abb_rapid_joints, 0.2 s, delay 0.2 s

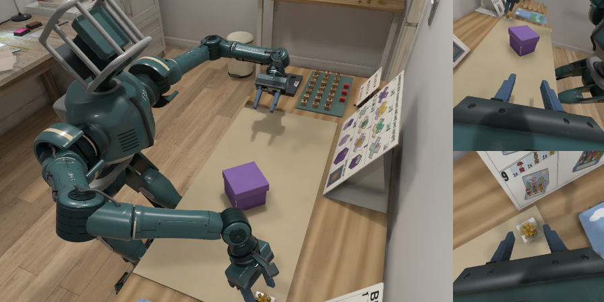R joints 112 37 -125 75 -84 61 52, 629 -292 65, 36 -10 -93, -26 -97 1, 59. L joints 92 78 -89 88 -31 83 -82, 429 316 154, 0 -86 -51, -100 0 0, 51. Torso joints 263. Base. Camera 724 -663 837, -31 69 -66, 92 39 -3
T_ROB_R: MoveAbsJ [112.5,36.7,-124.9,75.2,-84.4,61.2,51.7], vmax, fine, tool0;
T_ROB_R: g_MoveTo 59.3;
T_ROB_L: MoveAbsJ [92.2,78.3,-88.7,88.5,-30.9,83.3,-81.7], vmax, fine, tool0;
T_ROB_L: g_MoveTo 51.5;
Set_torso [262.5];
Set_base [0.0,0.0,0.0];

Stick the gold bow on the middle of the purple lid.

T_ROB_R: MoveAbsJ [109.7,36.2,-125.3,74.7,-85.9,58.7,52.9], vmax, fine, tool0;
